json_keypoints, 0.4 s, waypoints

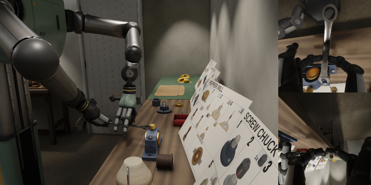R 314 49 80, 30 57 -76, -94 33 -12, 4, tips 0 -12 129, 23 102 129, 0 10 130, -23 101 130. L 427 68 79, -5 -11 -99, 22 97 -12, 11, tips 0 17 129, 23 -77 145, 0 -12 131, -23 -78 145. Base. Camera 676 -868 435, -20 96 -21, 98 19 -4
{"right": {"points": [277.7, -19.7, 171.4, 324.9, 45.2, 81.4, 302.3, 53.2, 78.6], "thumb": [0.0, -11.8, 128.6], "index": [23.0, 102.4, 129.5], "middle": [0.0, 10.0, 130.4], "ring": [-23.0, 101.4, 130.3]}, "left": {"points": [432.3, 81.5, 198.1, 430.1, 83.3, 77.1, 423.2, 53.3, 80.8], "thumb": [0.0, 16.8, 128.8], "index": [23.0, -77.4, 145.4], "middle": [0.0, -12.0, 131.2], "ring": [-23.0, -77.9, 144.9]}, "base": [0.0, 0.0, 0.000]}

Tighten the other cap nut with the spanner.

{"right": {"points": [293.2, -13.2, 168.8, 340.6, 51.6, 78.8, 317.5, 59.8, 75.9], "thumb": [0.0, -11.8, 128.5], "index": [23.0, 102.6, 129.3], "middle": [0.0, 11.3, 131.3], "ring": [-23.0, 103.6, 128.0]}, "left": {"points": [444.7, 81.3, 195.3, 441.1, 78.7, 75.0, 436.4, 59.3, 77.2], "thumb": [0.0, 10.0, 124.9], "index": [23.0, -77.8, 145.2], "middle": [0.0, 1.0, 123.4], "ring": [-23.0, -78.3, 144.7]}, "base": [0.1, 0.2, 0.000]}
